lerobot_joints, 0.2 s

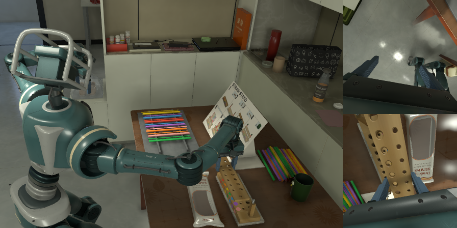R joints 96 59 -93 75 -87 93 -44, 517 -424 904, -1 0 -100, -86 51 1, 57. L joints 2 103 8 110 105 -95 21, 353 440 973, 0 0 -100, 0 -100 0, 110. Torso joints 304. Base. Camera -355 -1002 1766, 59 62 -52, 74 -67 4
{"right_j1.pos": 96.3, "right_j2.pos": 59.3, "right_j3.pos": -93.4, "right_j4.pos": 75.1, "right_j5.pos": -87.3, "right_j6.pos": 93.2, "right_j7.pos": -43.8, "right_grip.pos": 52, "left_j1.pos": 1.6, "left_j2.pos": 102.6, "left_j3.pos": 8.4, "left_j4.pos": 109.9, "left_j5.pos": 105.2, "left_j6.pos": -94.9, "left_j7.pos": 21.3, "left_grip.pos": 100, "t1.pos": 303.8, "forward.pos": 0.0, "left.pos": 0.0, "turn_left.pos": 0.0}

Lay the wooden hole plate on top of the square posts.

{"right_j1.pos": 95.3, "right_j2.pos": 54.3, "right_j3.pos": -93.2, "right_j4.pos": 63.7, "right_j5.pos": -87.8, "right_j6.pos": 92.6, "right_j7.pos": -49.6, "right_grip.pos": 43, "left_j1.pos": 1.5, "left_j2.pos": 102.6, "left_j3.pos": 8.4, "left_j4.pos": 109.9, "left_j5.pos": 105.2, "left_j6.pos": -94.9, "left_j7.pos": 21.3, "left_grip.pos": 100, "t1.pos": 303.8, "forward.pos": 0.3, "left.pos": 0.0, "turn_left.pos": 0.0}
